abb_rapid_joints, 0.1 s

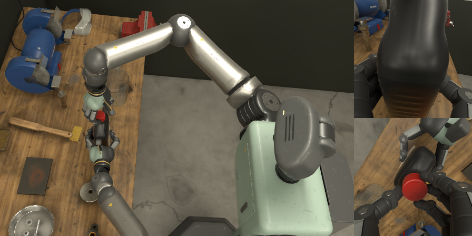R joints 110 45 -111 85 -85 14 83, 584 -336 226, 0 -1 -100, 71 71 0, 32, tips 0 -22 145, 23 19 146, 0 27 147, -23 7 142. L joints 59 -5 -96 49 -1 23 152, 579 -328 94, 12 -97 -22, -99 -13 2, 50, tips 0 32 144, 23 -35 147, 0 -35 146, -23 -36 146. Torso joints 855. Camera 424 362 1335, -9 -53 -84, -99 -2 12
T_ROB_R: MoveAbsJ [110.2,44.9,-110.7,84.9,-85.1,14.1,83.1], vmax, fine, tool0;
T_ROB_R: g_MoveTo 31.6;
T_ROB_R: Set_thumb [0.0,-22.4,144.7];
T_ROB_R: Set_index [23.0,19.1,146.0];
T_ROB_R: Set_middle [0.0,26.9,146.9];
T_ROB_R: Set_ring [-23.0,6.7,142.2];
T_ROB_L: MoveAbsJ [59.2,-5.4,-96.4,49.3,-1.3,22.9,151.5], vmax, fine, tool0;
T_ROB_L: g_MoveTo 49.7;
T_ROB_L: Set_thumb [0.0,32.2,144.4];
T_ROB_L: Set_index [23.0,-34.5,146.6];
T_ROB_L: Set_middle [0.0,-35.2,146.4];
T_ROB_L: Set_ring [-23.0,-35.6,146.5];
Set_torso [855.3];

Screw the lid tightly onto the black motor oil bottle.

T_ROB_R: MoveAbsJ [109.9,45.0,-110.5,85.5,-85.0,13.4,90.3], vmax, fine, tool0;
T_ROB_R: g_MoveTo 16.6;
T_ROB_R: Set_thumb [0.0,2.1,134.8];
T_ROB_R: Set_index [23.0,5.7,141.5];
T_ROB_R: Set_middle [0.0,3.8,139.9];
T_ROB_R: Set_ring [-23.0,6.7,142.3];
T_ROB_L: MoveAbsJ [59.2,-5.3,-96.4,49.4,-1.3,22.7,151.4], vmax, fine, tool0;
T_ROB_L: g_MoveTo 34.9;
T_ROB_L: Set_thumb [0.0,4.7,135.5];
T_ROB_L: Set_index [23.0,-17.6,142.7];
T_ROB_L: Set_middle [0.0,-19.3,143.5];
T_ROB_L: Set_ring [-23.0,-22.0,144.4];
